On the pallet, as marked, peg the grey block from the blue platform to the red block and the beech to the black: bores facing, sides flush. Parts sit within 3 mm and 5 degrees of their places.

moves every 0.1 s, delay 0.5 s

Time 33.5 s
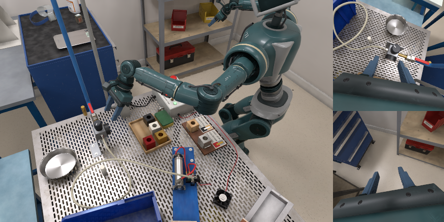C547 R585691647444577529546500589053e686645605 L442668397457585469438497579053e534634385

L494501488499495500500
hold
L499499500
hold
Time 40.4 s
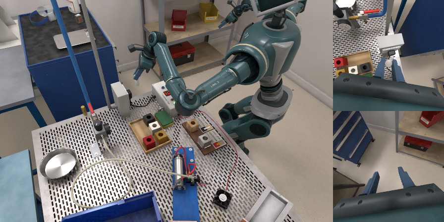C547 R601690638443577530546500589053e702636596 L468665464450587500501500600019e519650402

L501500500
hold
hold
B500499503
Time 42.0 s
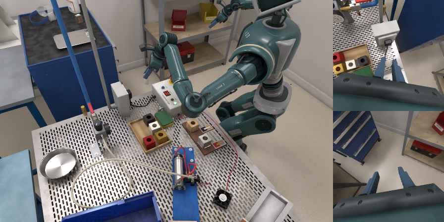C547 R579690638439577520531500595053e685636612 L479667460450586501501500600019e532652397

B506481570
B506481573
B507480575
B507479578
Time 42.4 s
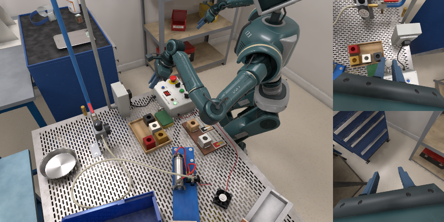C547 R554690634437577509514500599053e663636627 L487666441450586492483500599019e550652389

B507478580
B507478581
B508478582
B508478583
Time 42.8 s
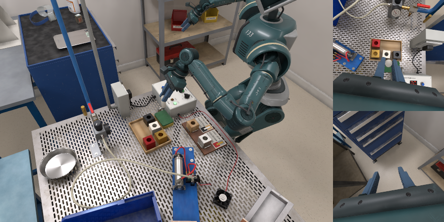C547 R525690622436577495491500600053e632636640 L503666419453586481461499592019e576652382

B507478583
B507478583
B507478582
B507478580
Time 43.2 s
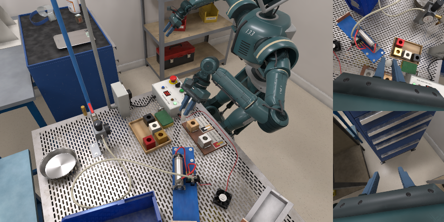C547 R496690601440577479467500594053e596636646 L525666399460586470439499579019e606652382

B507478578
B507479576
B507480574
B506481571
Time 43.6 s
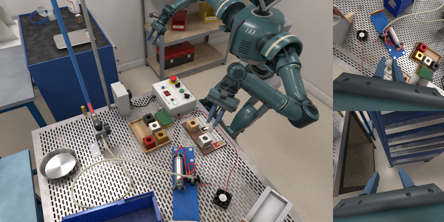C547 R473690573447577464444500583053e558636642 L553666385469586460421499561019e635652390

B506482568
B505483564
B505484560
B505485556
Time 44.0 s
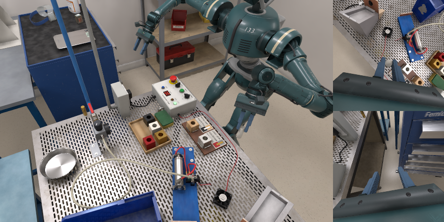C547 R458690543457577452426500567053e524636630 L581666380479586454409500541019e660652403

B504486551
B503487546
B503489540
B503490535
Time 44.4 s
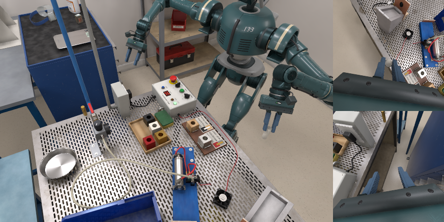C547 R452690516468577445414500551053e499636614 L605666380489586451402500522019e677652419

B503492529
B502494523
B501495518
B500497512
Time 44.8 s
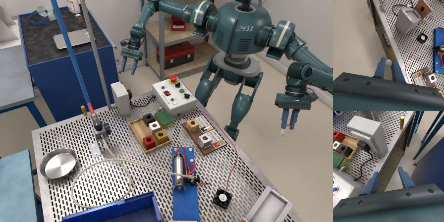C547 R451690495476577441407500537053e483636599 L622666384496586450400500507019e688652433

B500499505
hold
hold
hold
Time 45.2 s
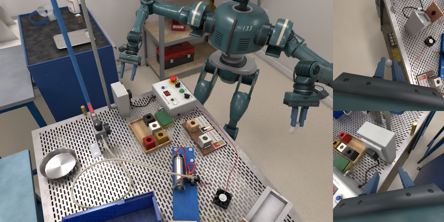C547 R451690484481577439405500530053e476636591 L631666386500586450400500499019e693652440

hold
R498488499500502500500 L489503505500504500500
R495475498500504500500 L477506510500508500500
R488468494499505500500 L467508514500512500500
R480466489499506500500 L461509517500514500500
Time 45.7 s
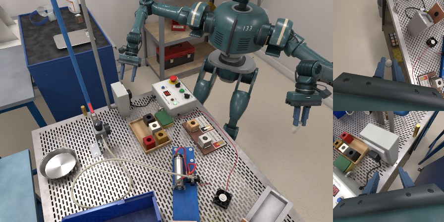C547 R452690483481577439404500529053e475636590 L632666386500586450400500498019e693652441

R470471484499507500500 L456511519500515500500
R463479480499507500500 L454511520500516500500
R459489478500507501500 L454511520500517500500
R457497477500507501500 L454511520501517500500
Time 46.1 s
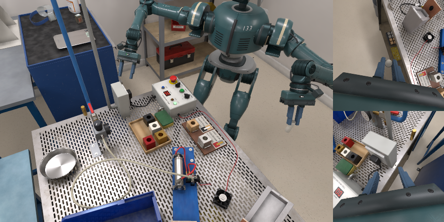C547 R449681482478576439406500534053e475636589 L623669390495586450400500510019e690654439

R457504476499508501500 L454512521501517500500
R457509475499508501500 L454512521500517501500
R458514475499507501500 L454511521500517501500
R460518476499507502500 L455511520500516500500
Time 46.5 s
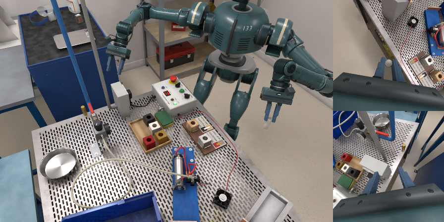C547 R433671474471576441410500544053e470641577 L603674399483586452406500533019e679659434

R463523476499508502500 L455511521500516500500
R467527477499508501500 L455512522500517500500
R474529480499507501500 L455511521500517501500
R480528483499506502500 L457511520500516501500
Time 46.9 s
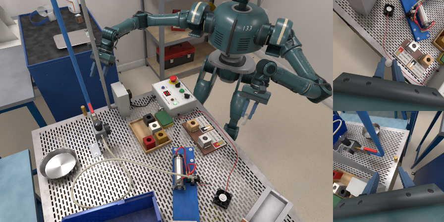C547 R414674463465575444416500554053e467647559 L582679409472587459418500557019e665664430

R488526487500505502500 L461510519500515500500
R495522491500504502500 L465509517500513500500
R498512496 L471507514500510500500
R499504499 L478505511500508501500
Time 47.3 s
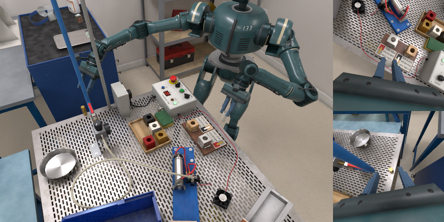C547 R400685452459574447422501563053e468651541 L562684418462587467435500576019e651667429

L488502506500505501500
hold
hold
hold
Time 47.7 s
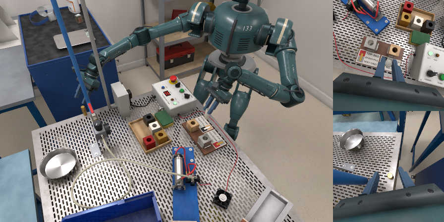C547 R396694448454573449425500567053e470654533 L546688426457587476451500587019e639668429

R499510499500500500483 L492500495
R499519498 L483501490500499500500
R499523498 L480502489
R500521499 L482503491
R500517500 L488506494500500501500
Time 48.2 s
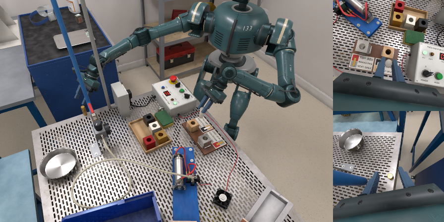C547 R396694448454573449425500567053e470654533 L543689427455587477455500589019e637669430

R500512500 L494509496
R501506500 L498509498
L500507500
L501506500
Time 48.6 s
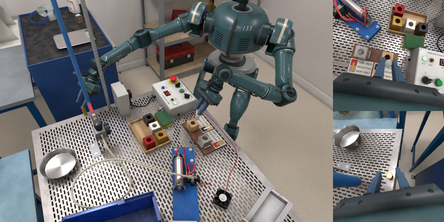C547 R396702448454573449425500567036e472657531 L536689424456587477454500589019e630667430

L500505500
hold
hold
hold
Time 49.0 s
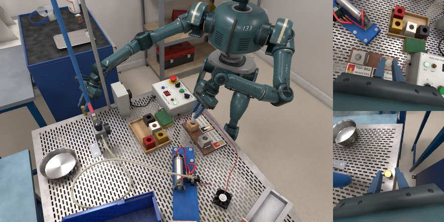C547 R396706447454573449425500567036e472659530 L534693422455586477454499589019e630669431

L500505500
L500510501
L500512500
L500511500
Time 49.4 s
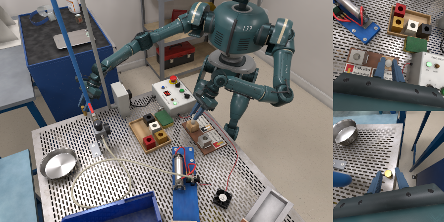C547 R396706447454573449425500567036e472659530 L534695422455586477454499589019e630669431

L500510500
L500509500
L500507500
L500506500
